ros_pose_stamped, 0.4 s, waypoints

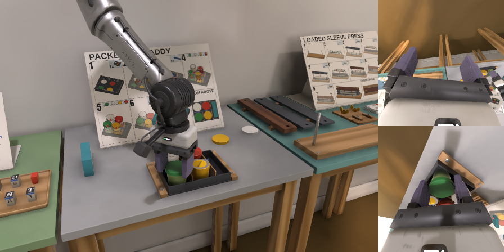R 194 -293 861, 0 0 -100, -43 -90 0, 54. L 440 179 1056, 0 0 -100, 0 -100 0, 94. Base. Camera 760 -262 1231, -91 1 -42, 1 100 -1
right_pose: {position: {x: 0.1938, y: -0.2925, z: 0.8605}, orientation: {x: 0.976, y: -0.219, z: 0.002, w: 0.000}}
right_gripper: {position: 0.0536}
left_pose: {position: {x: 0.4400, y: 0.1788, z: 1.0564}, orientation: {x: 1.000, y: 0.000, z: 0.000, w: 0.000}}
left_gripper: {position: 0.0940}
base: {forward: 0.0000, left: 0.0000, turn_left: 0.000}

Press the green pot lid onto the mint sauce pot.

right_pose: {position: {x: 0.1938, y: -0.2925, z: 0.8505}, orientation: {x: 0.976, y: -0.216, z: 0.001, w: 0.000}}
right_gripper: {position: 0.0439}
left_pose: {position: {x: 0.4398, y: 0.1787, z: 1.0564}, orientation: {x: 1.000, y: 0.000, z: 0.000, w: 0.000}}
base: {forward: 0.0001, left: -0.0004, turn_left: 0.001}
